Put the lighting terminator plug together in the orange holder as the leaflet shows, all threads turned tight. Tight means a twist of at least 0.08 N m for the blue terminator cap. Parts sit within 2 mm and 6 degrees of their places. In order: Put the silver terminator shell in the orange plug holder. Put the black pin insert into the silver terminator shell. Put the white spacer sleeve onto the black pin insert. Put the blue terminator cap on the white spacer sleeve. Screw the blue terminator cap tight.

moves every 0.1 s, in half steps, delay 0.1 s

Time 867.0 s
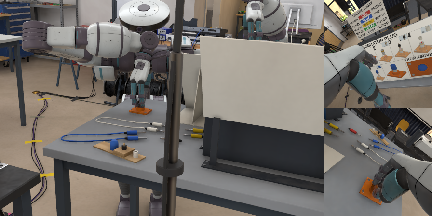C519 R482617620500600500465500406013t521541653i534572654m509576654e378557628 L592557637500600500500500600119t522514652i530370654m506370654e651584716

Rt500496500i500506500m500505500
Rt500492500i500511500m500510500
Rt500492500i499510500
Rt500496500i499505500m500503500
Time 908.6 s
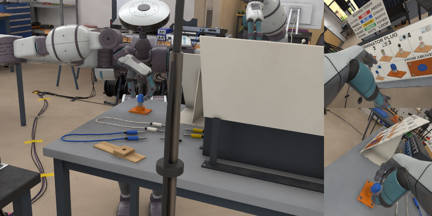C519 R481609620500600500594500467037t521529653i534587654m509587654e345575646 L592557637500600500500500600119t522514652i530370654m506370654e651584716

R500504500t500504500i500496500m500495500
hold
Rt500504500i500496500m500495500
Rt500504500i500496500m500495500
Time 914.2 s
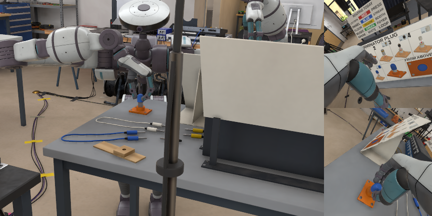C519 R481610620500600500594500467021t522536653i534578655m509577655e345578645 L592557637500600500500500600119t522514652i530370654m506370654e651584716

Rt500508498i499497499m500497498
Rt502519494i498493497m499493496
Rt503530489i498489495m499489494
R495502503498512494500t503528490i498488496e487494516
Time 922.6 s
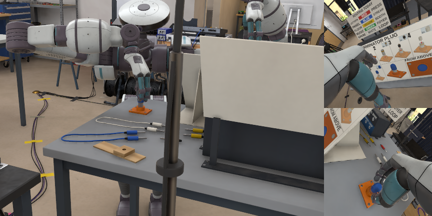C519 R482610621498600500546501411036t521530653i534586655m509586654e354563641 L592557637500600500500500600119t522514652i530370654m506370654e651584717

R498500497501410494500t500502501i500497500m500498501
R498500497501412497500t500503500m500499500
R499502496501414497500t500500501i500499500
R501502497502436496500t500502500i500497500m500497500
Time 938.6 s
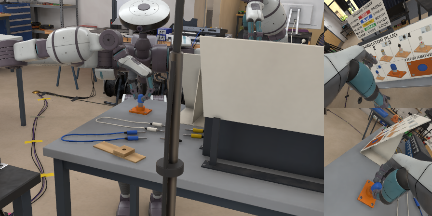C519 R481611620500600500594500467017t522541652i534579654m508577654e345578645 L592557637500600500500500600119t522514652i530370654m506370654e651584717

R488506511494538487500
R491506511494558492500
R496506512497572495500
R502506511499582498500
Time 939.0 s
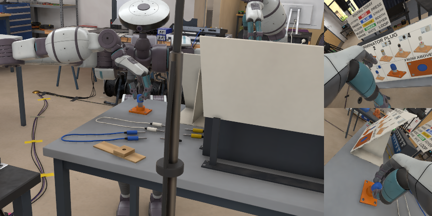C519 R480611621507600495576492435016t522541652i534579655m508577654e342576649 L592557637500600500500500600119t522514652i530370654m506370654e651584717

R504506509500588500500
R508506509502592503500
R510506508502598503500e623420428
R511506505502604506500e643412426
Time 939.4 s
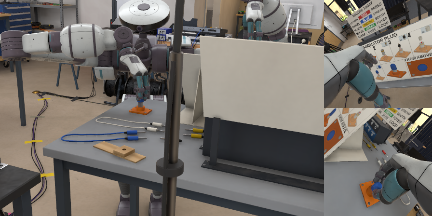C519 R481611622505600492531491405016t522541652i534579655m508577654e352568642 L592557637500600500500500600119t522514652i530370654m506370654e651584717

R512506504502608506500e655420430
R513506501502608506500e658438438
R512506499502610506500e653422463
R509506496503602505500e624406492
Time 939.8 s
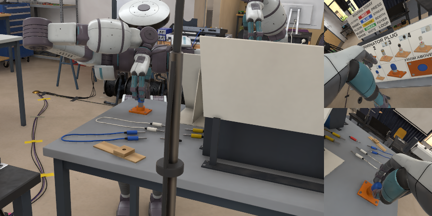C519 R482610622498600492460492409016t522541652i534579655m508577654e379554629 L592557637500600500500500600119t522514652i530370654m506370654e651584716

R503504493509566499500e558438507
R494500492512526492500t502518495i498490497m500491497
R489500491511504491500t501505499i499497499m500497499
R493498493507500496500t500499500i500501500m500501500
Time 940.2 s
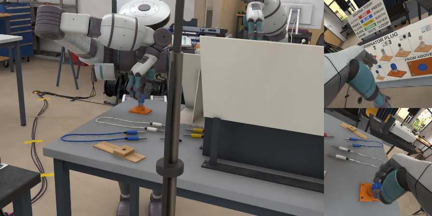C519 R483610621499600498429497430017t521540653i534579655m508576654e392543629 L592557637500600500500500600119t522514652i530370654m506370654e651584716

hold
Rt500500499i500501500m500501500
Ri500501500m500501500
Rt500498500i500503500m500503500
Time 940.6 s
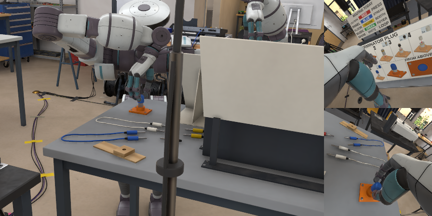C519 R482610620500600500429499430021t521538652i534581655m508578654e390544629 L592557637500600500500500600119t522514652i530370654m506370654e651584716

Rt500492500i500508500m500508500
Rt500491501m501509500
Rt500494501i500503500m501505500
Ri500499500
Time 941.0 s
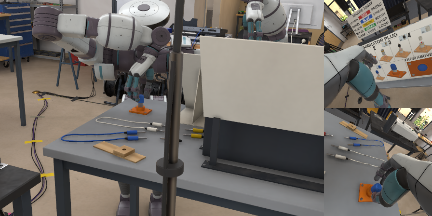C519 R482610620500600500429499430036t521531653i534588655m508586654e390544629 L592557637500600500500500600119t522514652i530370654m506370654e651584716

R498500501502490499500
R498500501502450499500
R498502501499410498500e412532523
R497502502499386498500
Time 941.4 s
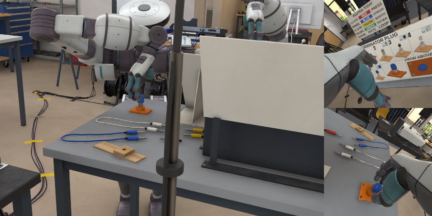C519 R482610620499600501445500416036t521530654i534586655m509587654e387545630 L593558637500600500500500600119t522514652i530370654m506370654e651584716

R497500502499384498500e372560542
R496498501499388496500
R497500499499394496500e383574551
R497500499499400496500
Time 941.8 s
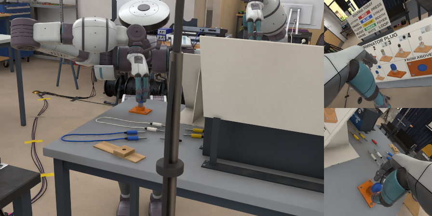C519 R482610621499600500519501402036t521530654i534586655m509587654e364556637 L592557637500600500500500600119t522514652i530370654m506370654e651584716

R499500498499406496500
R498500497499410496500t500502500i500497500m500498500
R498500497501412494500t500504499i500498500m500499500e458560523
R498500497502412496500t500502500i500499500
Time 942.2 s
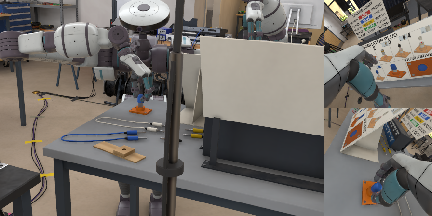C519 R481611621498600499574501433034t521531654i534585655m509586654e349569644 L592557637500600500500500600119t522514652i530370654m506370654e651584716

R499500496502430496500t500504500i500497500m500497500
R501502497501462497500t500504500i500494500m500495500
Rt500505500
Rt500505500i500494500m500495500
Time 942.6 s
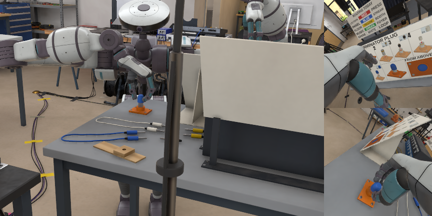C519 R481611620500600499594500467026t521535653i534581655m509582654e346578645 L592557637500600500500500600119t522514652i530370654m506370654e651584716

Rt500504500i500497500m500495500
Rt500499500i500499500m500495500
R502500499m500495500
Rt501506498i499495498m500499499
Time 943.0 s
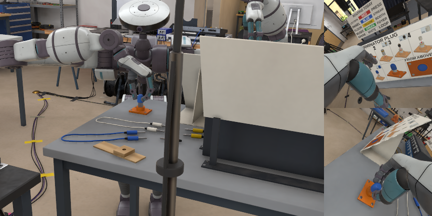C519 R481611620500600500594500467021t521535654i534579655m509576655e345578645 L592557637500600500500500600119t522514652i530370654m506370654e651584716

Rt502519495i498490497m500495497
Rt502525493i498488497m499493497
R495502503499508496500t502523493m499492497
R490506507495522489500i498487496
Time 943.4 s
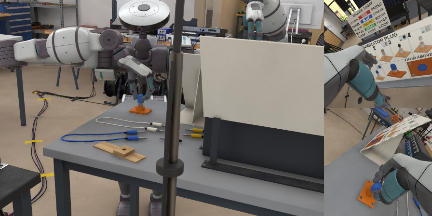C519 R481611620500600500594500467017t520539653i534578655m509576654e346578645 L592557637500600500500500600119t522514652i530370654m506370654e651584716

R488506511494544487500t504522493i498486495m500491496e467492534
R492506513496562491500t505524492i497484495m500489495e486480519
R498506511498576497500t506527490i497483494m500487494e517476489
R504506509500584500500e544464466
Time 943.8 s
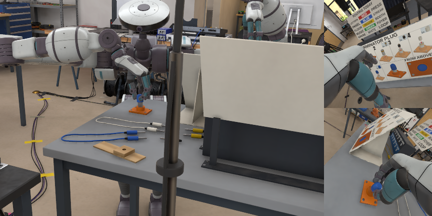C519 R480611621507600495578492438016t519540653i535578655m509576654e341576649 L592557637500600500500500600119t522514652i530370654m506370654e651584716

R506506508501588502500e569446449
R508506509501592502500e599424439
R510506508501598504500e624420427
R512506507501604504500e648418426
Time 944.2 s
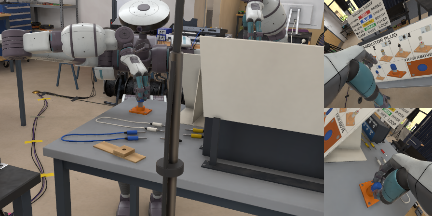C519 R481611622504600492520491402016t519541652i535578655m509577654e359563638 L592557637500600500500500600119t522514652i530370654m506370654e651584716

R514506503503608505500e661426431
R513506501503610505500e656438442
R513506498503610505500t507526491e650416470
R509504496503594505500e615410496
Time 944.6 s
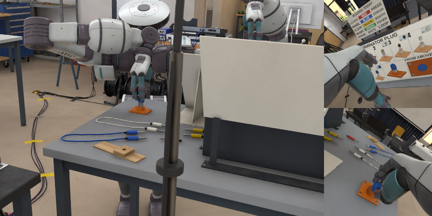C519 R483611622498600493448493415016t519541652i535578655m509577654e387549628 L592557637500600500500500600119t522514652i530370654m506370654e651584716

R500502493509556499500e544446509
R493500490512522492500t504516495i497489497m499492497
R491500489509504492500t500503499i499498499m500498499
R494498494507500496500t499500500i500501500m500501500
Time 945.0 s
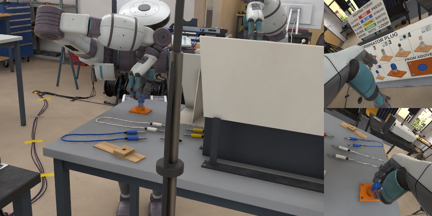C519 R482610621499600498429498430016t520540653i535578655m509576654e392543629 L592557637500600500500500600119t522514652i530370654m506370654e651584716

Rt499500500
Rt500500499i500501500m500502500
Ri500501500
Rt501497500i500504500m500505500
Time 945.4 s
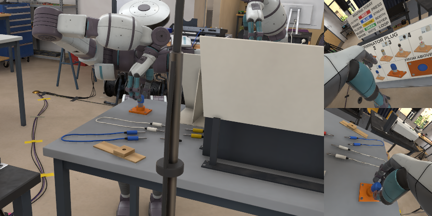C519 R482610621500600500429500430020t519538653i535580655m509578654e390544629 L592557637500600500500500600119t522514652i530370654m506370654e651584716

Rt502491500i499508499m500509500
Rt502491501
Ri499503500m500504501
R500500500500496500500t501498500i499500500
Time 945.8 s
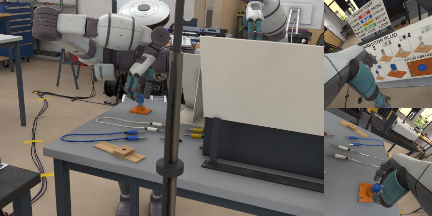C519 R482610621500600500429500430037t521530653i534588654m509587654e390544629 L592557637500600500500500600119t522514652i530370654m506370654e651584716

R500500500500464500500t501500500m500499500
R498500501499420498500e424528519
R496500501499392498500
R494500502499382498500e369558541
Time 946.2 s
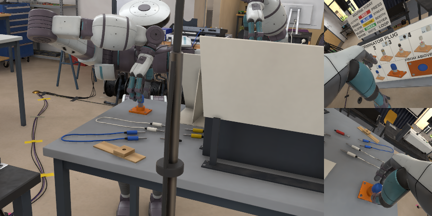C519 R482610620499600500457500410036t521530653i534587654m509586654e384546631 L593558637500600500500500600119t522514652i530370654m506370654e651584716

R496500501499386498500
R498500501499392496500
R500500500499398496500e397578547
R498500497499404496500
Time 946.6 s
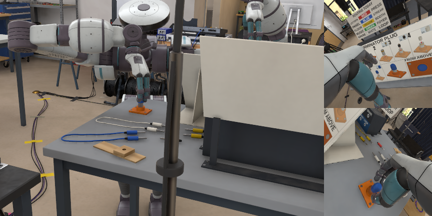C519 R482610621498600500531501405036t521530653i534587654m509586654e361558638 L592557637500600500500500600119t522514652i530370654m506370654e651584717

R496500498499408496500i500499500m500499500
R496500498501412494500i500500501e448566527
R499502498502412496500t500508499i500497499m500496499
R499500496502424496500t500502500i500498500m500498500e485548503
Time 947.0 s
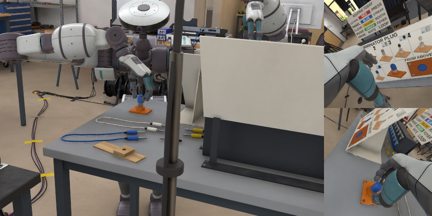C519 R481611621499600499585501448034t522531653i534586655m509585654e346574645 L592557637500600500500500600119t522514652i530370654m506370654e651585716

R502500496502452496500t500503501i500495500m500496501
Rt500502501m500496501
R501500502i500495500m500495500
Rt500505500i500494500m500494500
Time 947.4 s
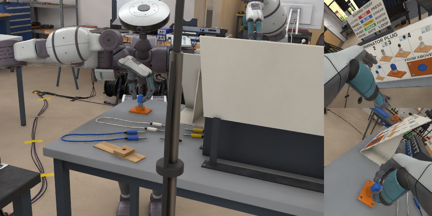C519 R481611620500600500594500467026t522535654i534581655m509581655e345578645 L592557637500600500500500600119t522514652i530370654m506370654e651584716

Rt500505500i500494500m500494500
Rt500502500i500499500m500495500
Rt500508498i499496499m500497498
Rt502520494i498491497m500493496
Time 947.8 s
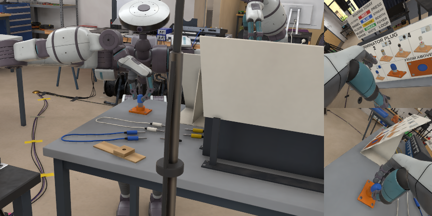C519 R481610620500600500594500467020t522536654i534578655m509576655e345578645 L592557637500600500500500600119t522514652i530370654m506370654e651585716

Rt502526491i498488496m499490495
R498502501499504498500t502520493i499489496m499491496
R492504506496518493500t502521493i499488496m499489496
R487506509494536487500t502521493i498487496
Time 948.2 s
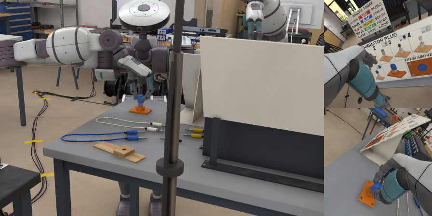C519 R481611620501600500594499465017t522539653i534578655m508576654e345578645 L592557637500600500500500600119t522514652i530370654m506370654e651585716

R489506512495558489500t503524492i497486496m500488495
R496508512497572495500t503527491i497484495m500487494
R502508511500582500500t503527490m500486494
R505508511501588502500i497483494
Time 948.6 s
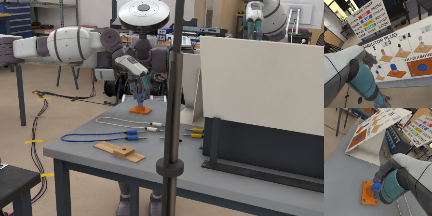C519 R480611621506600494566491426016t521541653i535578655m509576654e344574647 L592557637500600500500500600119t522514652i530370654m506370654e651584716

R507508510501592502500
R510506508501596504500
R512506507502602503500e640420426
R513508506503606505500e658420431
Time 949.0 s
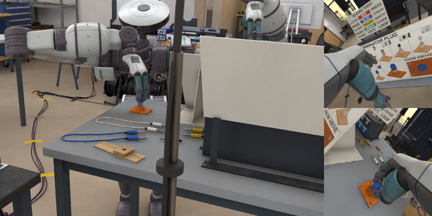C519 R481611622503600491516491402016t521541653i535578655m509577654e357565639 L592557637500600500500500600119t522514652i530370654m506370654e651584716

R514506503502608506500e663434438
R513508501502610506500e654428458
R512506497503604505500e631410487
R504504495507568500500e567434506
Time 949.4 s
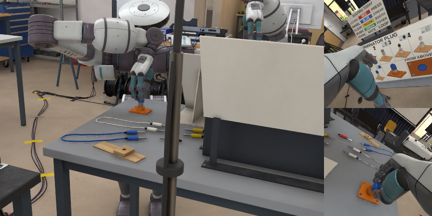C519 R483610622496600493439492421016t520541653i535578655m509577654e391546628 L592557637500600500500500600119t522514652i530370654m506370654e651584716

R496502491510530493500t503521493i498488496m499489495
R491500489511506491500t501507498i499496499m500496499
R493500493508500494500t500499500i500501500m500501500
hold
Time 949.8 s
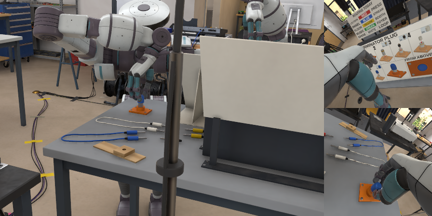C519 R482610621500600499429499430018t520539653i535578655m509577655e390544629 L592557637500600500500500600119t522514652i530370654m506370654e651584716

R502500499502500499500i500501500m500501500
Rt500500499i500501500m500501500
Rt500498500i500503500m500503500
Rt501493500i499507500m500508500
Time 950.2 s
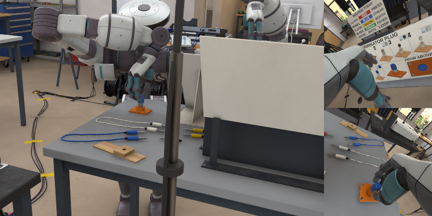C519 R482610621500600500429500430021t520538653i535580655m509578655e390544629 L592557637500600500500500600119t522514652i530370654m506370654e651584716

R500500500t501491501i499508500m500510500
Rt501494501i499504500m500506500
Rm500501500
R500500500500492500500
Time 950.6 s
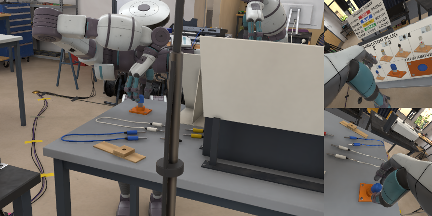C519 R482610621500600500429500430037t521530653i534587655m509587655e389544629 L592557637500600500500500600119t522514652i530370654m506370654e651584716

R500500500500456500500e462508511
R498500501500414500500
R497500502499388498500e381546534
R495500503498382497500
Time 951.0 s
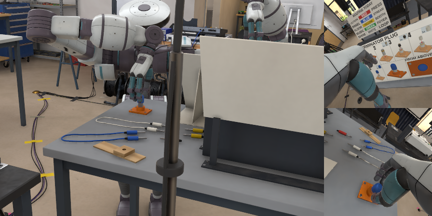C519 R482611621499600501469500405036t521530654i534587655m509586655e377549632 L592557637500600500500500600119t522514652i530370654m506370654e651584716

R496498501498386497500e372570549
R497500499499392496500
R499500498499400496500
R497500499499406496500e418572543
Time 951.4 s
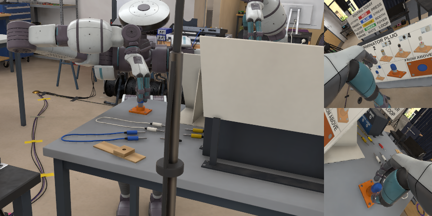C519 R482611621498600500542501409036t521530654i534587655m509586655e355563641 L592557637500600500500500600119t522514652i530370654m506370654e651584716

R498500497499410496500t500502500i500497500m500498500
R498498497502412496500t500505499
R498502497502412496500t501509498i499496499m500497499
R499500496501428497500t500504500i500497500m500498500e487544502
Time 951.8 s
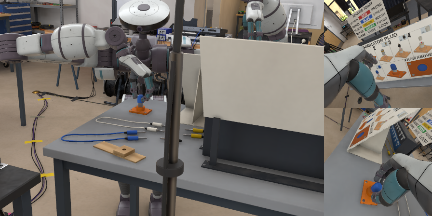C519 R481611621499600500587501450029t521534653i534584655m509584654e346575645 L592557637500600500500500600119t522514652i530370654m506370654e651584717

R501500497501460497500t500503500i500495500m500495500
R503498501501486497500
R501500502t500503500i500494500m500495500
Ri500497500m500495500
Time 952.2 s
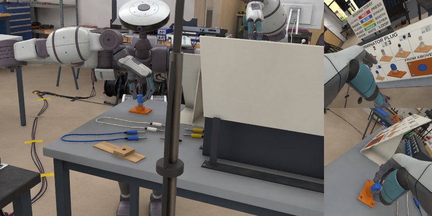C519 R481611620500600499594500467023t521536653i534580655m509580654e345577645 L592557637500600500500500600119t522514652i530370654m506370654e651584716

Rt500498500i500499500m500495500
Rt500498500m500495500
Rt501510497i499493498m500497498
Rt502521495i498489497m499494497
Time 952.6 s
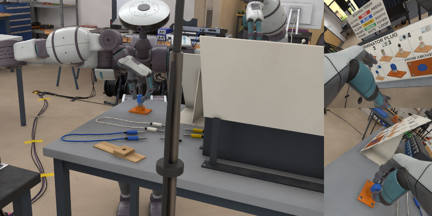C519 R481611620500600500594500467020t521535653i534577655m509575655e345578645 L592557637500600500500500600119t522514652i530370654m506370654e651584716

hold
R497502502499506498500t502521494i498489497m499493497
R492506506496522491500i498488496
R488508508494540487500t503520494i498487496m500492497
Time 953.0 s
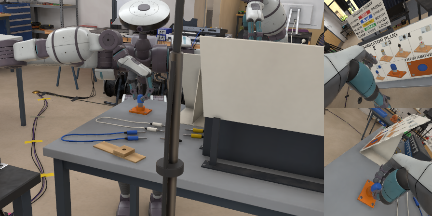C519 R481611620501600499593499464017t520539653i534578655m508575654e345578645 L592557637500600500500500600119t522514652i530370654m506370654e651584716

R491508511496560491500t504522493i498485495m500490496
R498508511498572497500t505525491i497484494m500489495
R502508511500580500500t505526490i497483494m500488494
R505508511500586500500
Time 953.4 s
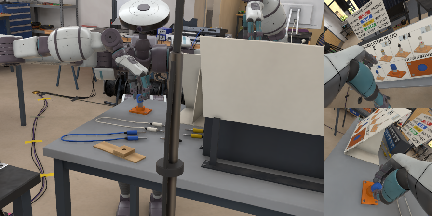C519 R480611621506600494565492425016t520540652i534578655m509576654e344573647 L592557637500600500500500600119t522514652i530370654m506370654e651584716

R508506509501592502500t505525491
R511506509501598504500e623422425
R513506506501602504500e645418425
R514506503501606504500e654424431
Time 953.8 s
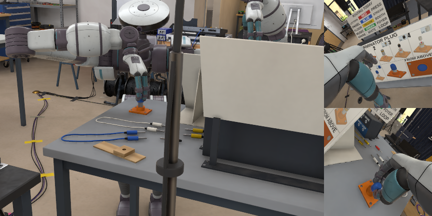C519 R481611622503600492514491401016t520541652i535578655m509577654e358564638 L592557637500600500500500600119t522514652i530370654m506370654e651584716

R513506501502608503500e660438441
R512508499502610506500e653422463
R509506496503602505500e629408491
R503504493507566500500e561440505
